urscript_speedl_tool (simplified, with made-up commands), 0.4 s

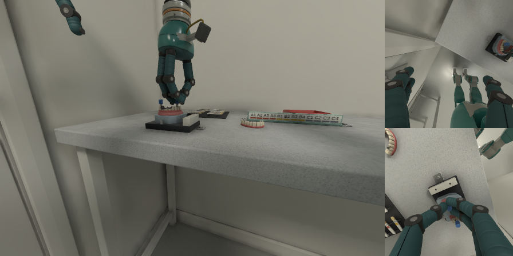R -33 4 316, -1 100 0, -64 -1 -77, 0, tips 0 -10 145, 12 3 144, -12 9 147. L -267 -115 239, 0 100 0, 99 0 10, 126, tips 0 75 145, 12 -74 147, -12 -74 147. Base. Camera 78, 0 24 97, 100 0 0

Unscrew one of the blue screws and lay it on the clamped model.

right: speedl(in_tool([-0.004, -0.011, 0.000, 0.01, 0.00, -2.16]), a=5)
right: rq_move(255)
right: set_thumb([0.000, 0.000, 0.000])
right: set_index([0.000, 0.000, 0.000])
right: set_middle([0.000, 0.000, 0.000])
left: speedl(in_tool([0.000, 0.000, 0.000, 0.00, 0.00, 0.00]), a=5)
left: rq_move(0)
left: set_thumb([0.000, 0.000, 0.000])
left: set_index([0.000, 0.000, 0.000])
left: set_middle([0.000, 0.000, 0.000])
set_base([0.000, 0.000, 0.000])
